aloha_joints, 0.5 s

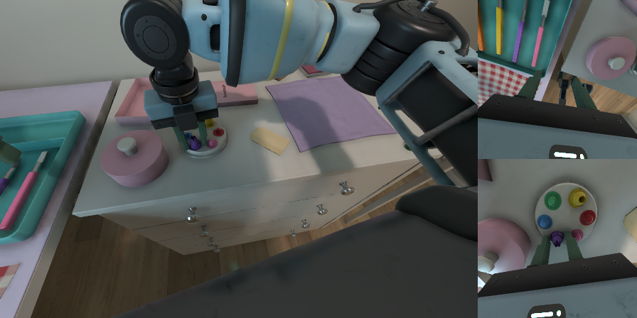R joints 133 14 -85 95 97 -95 82, 495 -7 852, 0 1 -100, -1 -100 -1, 30. L joints 145 54 -81 113 -70 107 -117, 453 260 957, 1 0 -100, 0 -100 0, 60. Torso joints 252. Base. Head -18 55. Camera 229 -22 1140, 55 -18 -82, -31 -95 0
[2.539, 0.948, -1.418, 1.976, -1.221, 1.872, -2.042, 0.55, 2.315, 0.253, -1.490, 1.658, 1.684, -1.659, 1.424, 0.27, 0.252, 0.000, 0.000, 0.000, -0.314, 0.960]

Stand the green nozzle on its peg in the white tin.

[2.539, 0.947, -1.419, 1.976, -1.221, 1.872, -2.041, 0.55, 2.384, 0.282, -1.416, 1.657, 1.760, -1.746, 1.406, 0.34, 0.252, 0.000, 0.000, 0.000, -0.314, 0.960]
